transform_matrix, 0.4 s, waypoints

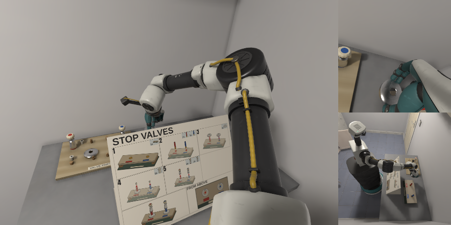R 492 -555 976, 1 0 -100, 54 -84 0, 53, tips 14 10 124, 24 77 125, 6 78 125, -10 41 58, -21 41 52. Base. Head -55 26. Camera 89 -81 1406, 48 -73 -48, -81 -58 7
matrix: 0.839 0.545 0.014 0.492 0.545 -0.839 0.004 -0.555 0.014 0.005 -1.000 0.976; gripper: 0.053; thumb: 0.014 0.010 0.124; index: 0.024 0.077 0.125; middle: 0.006 0.078 0.125; ring: -0.010 0.041 0.058; little: -0.021 0.041 0.052
base: 0.000 0.000 0.000
head: -0.957 0.452

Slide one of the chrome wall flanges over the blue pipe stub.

matrix: 0.995 0.101 0.012 0.430 0.101 -0.995 -0.015 -0.639 0.010 0.016 -1.000 1.007; gripper: 0.038; thumb: 0.016 0.018 0.124; index: 0.024 0.073 0.125; middle: 0.006 0.075 0.124; little: -0.021 0.041 0.053
